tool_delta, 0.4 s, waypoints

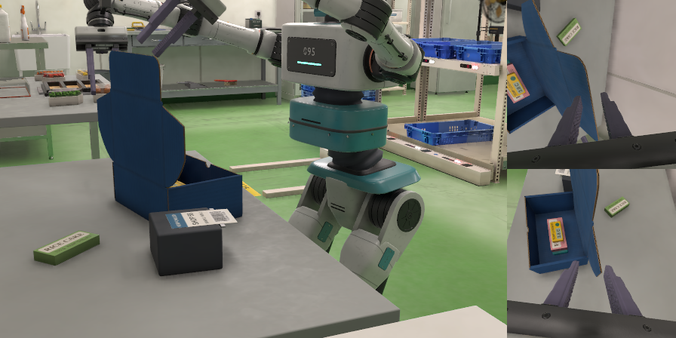R -372 201 1539, 14 84 -52, -96 -1 -27, 46. L -217 78 1314, -69 72 -8, -62 -65 -45, 35. Base. Camera 473, 0 26 97, 100 0 0

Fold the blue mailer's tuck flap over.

R501514504497502510500 L500501500499500500500 B500500500
